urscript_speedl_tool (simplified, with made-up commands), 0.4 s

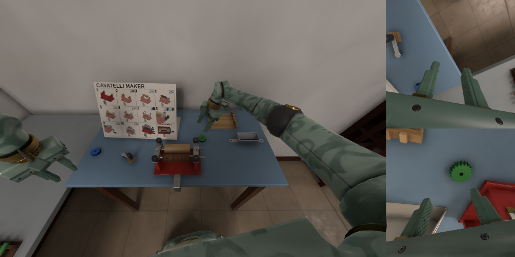R 51 504 476, -36 92 -17, 45 1 -90, 62. L -406 395 168, 1 100 1, -66 1 -75, 36. Base. Camera 592, 0 74 67, 100 0 0

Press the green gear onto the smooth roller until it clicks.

right: speedl(in_tool([0.038, 0.036, 0.055, -0.01, -0.06, -0.04]), a=5)
right: rq_move(111)
left: speedl(in_tool([0.000, -0.001, 0.000, 0.00, 0.00, 0.00]), a=5)
left: rq_move(172)
set_base([0.000, 0.000, 0.000])
